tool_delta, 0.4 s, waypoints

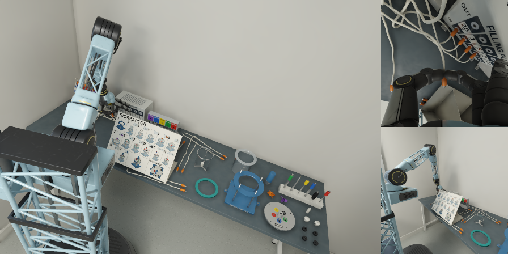R -352 1079 1377, 26 96 14, 90 -29 32, 0, tips 0 -13 159, 30 116 165, 0 9 160, -30 115 164. Base. Camera 2015, 11 62 78, 98 -17 0

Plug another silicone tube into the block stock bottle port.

R582504442462516495501t500504498i500505496m500495497r500501499 B500500500
